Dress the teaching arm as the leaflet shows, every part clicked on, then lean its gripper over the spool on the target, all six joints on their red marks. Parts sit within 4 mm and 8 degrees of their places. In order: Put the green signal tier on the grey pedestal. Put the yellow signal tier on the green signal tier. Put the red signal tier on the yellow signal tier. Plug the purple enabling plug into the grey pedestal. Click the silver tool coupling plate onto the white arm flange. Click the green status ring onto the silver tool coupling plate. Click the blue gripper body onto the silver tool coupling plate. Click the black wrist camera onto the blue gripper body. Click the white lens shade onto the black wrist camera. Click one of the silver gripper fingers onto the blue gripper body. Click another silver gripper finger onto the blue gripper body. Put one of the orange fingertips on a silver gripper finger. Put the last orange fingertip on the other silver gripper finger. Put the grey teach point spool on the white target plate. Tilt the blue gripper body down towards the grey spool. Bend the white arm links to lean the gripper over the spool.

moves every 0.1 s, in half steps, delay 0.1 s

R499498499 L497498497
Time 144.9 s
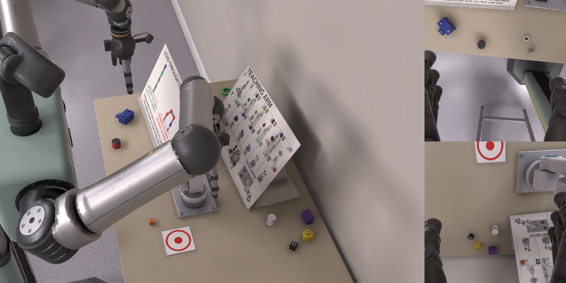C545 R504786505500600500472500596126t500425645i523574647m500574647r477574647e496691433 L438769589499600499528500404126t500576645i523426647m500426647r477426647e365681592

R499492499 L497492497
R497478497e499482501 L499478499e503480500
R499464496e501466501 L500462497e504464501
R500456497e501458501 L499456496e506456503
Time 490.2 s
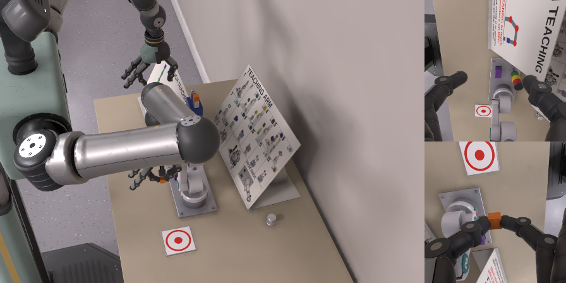C545 R473797511499600501402500482008t500486643i523587642m500512644r477588641e495696447 L462778596500600500596500527065t500542645i523398629m500459647r477398629e407684640

R520378504500496500500e452410473
R521380506499496502500e448416478
R522380509499496502500e444420485
R523380515499496502500e445428496
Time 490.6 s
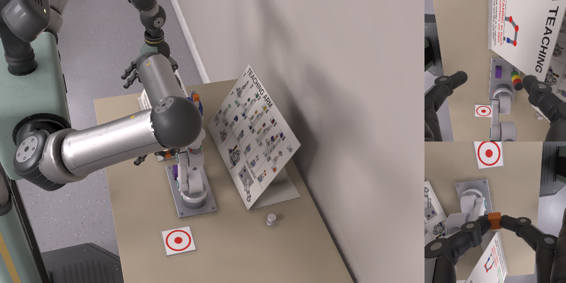C545 R477770512499600501402499480007t500486643i523587642m500512644r477588641e485677440 L462778596500600500596500527065t500542645i523398629m500459647r477398629e407685640

R523382520e440428511
R525386528500498500500e438430525
R525388541500496500500e434430545
R528398552e443442564
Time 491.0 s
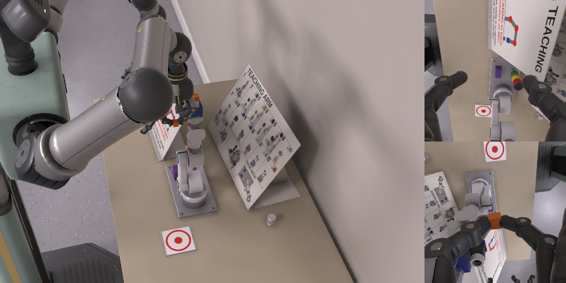C545 R483744516498600501403499477007t500486643i523587642m500512644r477588641e471660441 L462778596500600500596500527065t500542645i523398629m500459647r477398629e407685640

R533416572500498500500e458462590
R533444585500496500500e472482607
R530484580e490500595
R519518562
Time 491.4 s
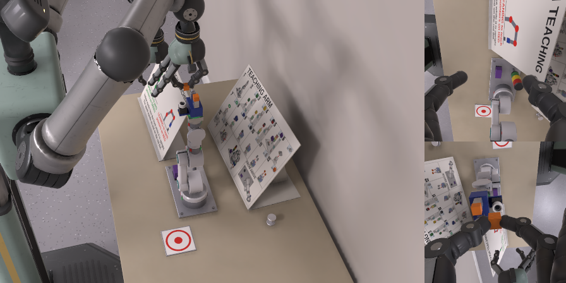C545 R490726532497600501403498475007t500486643i523587642m500512644r477588641e461651459 L462778596500600500596500527065t500542645i523398629m500459647r477398629e408685640

R509532532
R502528507
R499516496
hold
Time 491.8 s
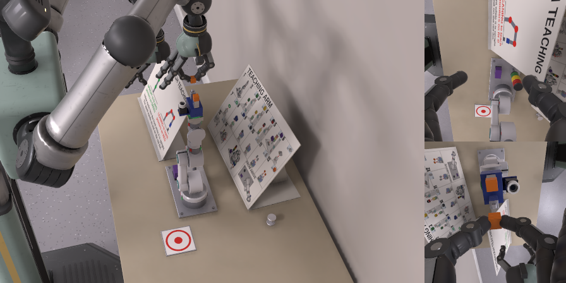C545 R493731541497600501403498474007t500486643i523587642m500512644r477588641e464654468 L462778596500600500596500527065t500542645i523398629m500459647r477398629e408684640

R496500499502500501500
hold
hold
hold
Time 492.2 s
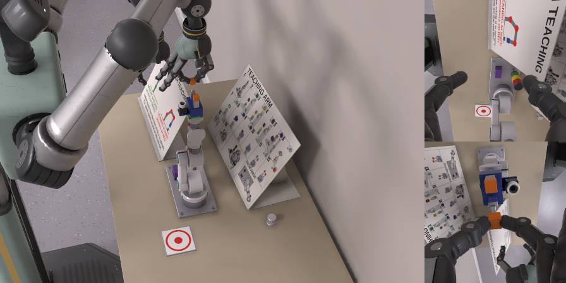C545 R493732541497600502403498474007t500486643i523587642m500512644r477588641e464654467 L462778596500600500596500527065t500542645i523398629m500459647r477398629e407684640

hold
R500498494
R498498493
hold
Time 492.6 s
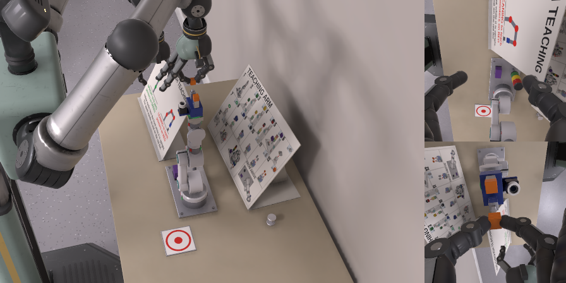C545 R493732541497600502403498474007t500486643i523587642m500512644r477588641e465654467 L462778596500600500596500527065t500542645i523398629m500459647r477398629e407684640

hold
hold
R501514498500496500500
R500526500500494500500
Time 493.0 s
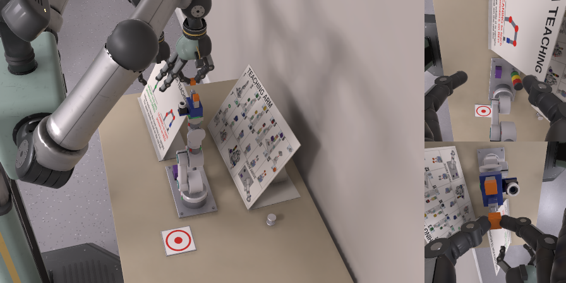C545 R493732540497600502403498474007t500486643i523587642m500512644r477588641e465654467 L462778596500600500596500527065t500542645i523398629m500459647r477398629e407684640

R500528500
R499520498
R497514497
R497510497
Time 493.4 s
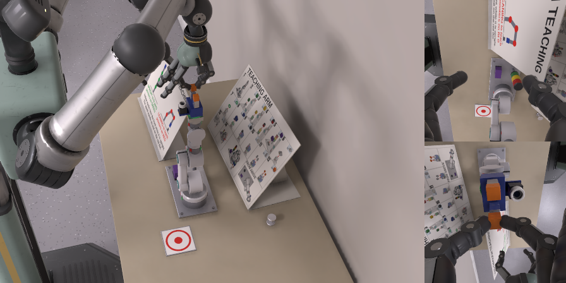C545 R493738541497600501404498472007t500486643i523587642m500512644r477588641e467657467 L462778596500600500596500527065t500542645i523398629m500459647r477398629e407684640

hold
R497504495500498500500
hold
R497504497500500500500
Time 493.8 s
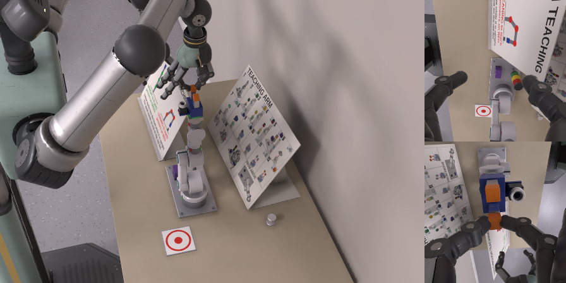C545 R493738541497600502404498471007t500487643i523587642m500512644r477588641e468657466 L462778596500600500596500527065t500542645i523398629m500459647r477398629e407684640

hold
hold
R497508495
R499510496
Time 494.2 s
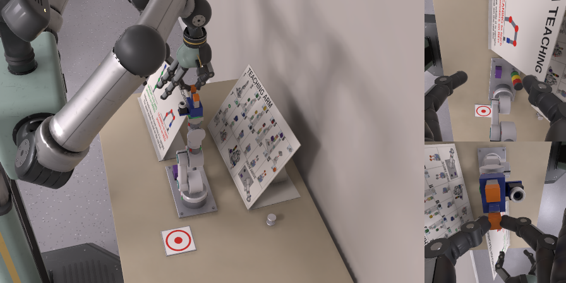C545 R493738541498600502404498471007t500487643i523587642m500512644r477588641e468657466 L462778596500600500596500527065t500542645i523398629m500459647r477398629e407684640

R499514498
R497514497
R497512495
hold
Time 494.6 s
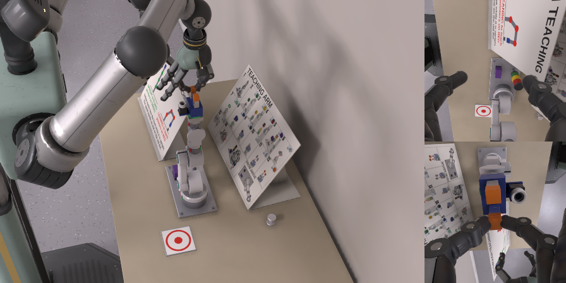C545 R493740541498600502404498471007t500487643i523587642m500512644r477588641e469658466 L462778596500600500596500527065t500542645i523398629m500459647r477398629e408684640

hold
R497504495
R497502495
R497498495
R497496495
hold
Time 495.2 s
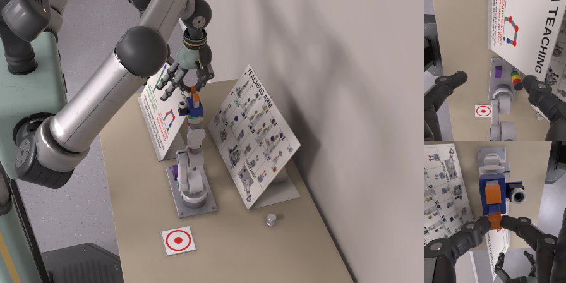C545 R493739541497600502404498471007t500487643i523587642m500512644r477588641e469658466 L462778596500600500596500527065t500542645i523398629m500459647r477398629e408684640

hold
Rt500517492i500501499m500474486r500501500
R499500498t500501500i500501500m500499500
Rt500499500m500500501
Ri500501499m500500499 L500494494500498500500
Rt500500499m500500499r500499501 L508474480500488500500
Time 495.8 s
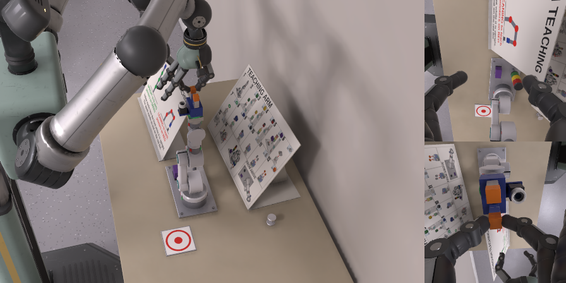C545 R493739541497600502404498471011t500485643i523586642m500514645r477588641e469658466 L462778596500600500596500527065t500542645i523398629m500459647r477398629e407684640

R499496496t500499499i500499501r500498501 L518450461500476500500
R500474494i500498502m500501500r500499501 L527430443500462500500e525442451
R504456487502502501500t500499500i500499501 L533418433500450500500e527430437
R526462454506502502500i500501500 L534416429500444500500e530440436
